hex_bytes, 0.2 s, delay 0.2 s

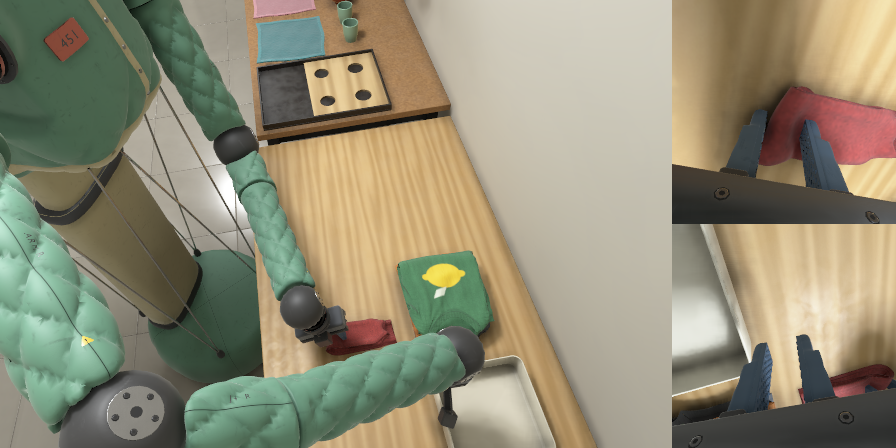R 116 954 231, -17 99 -3, -97 -17 -18, 24. L -71 1055 381, 26 97 4, 95 -26 16, 31. Base. Camera 1073, -5 83 56, 100 6 0

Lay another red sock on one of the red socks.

800800800800800800C9380B80D8057D98047E6C5A800800800
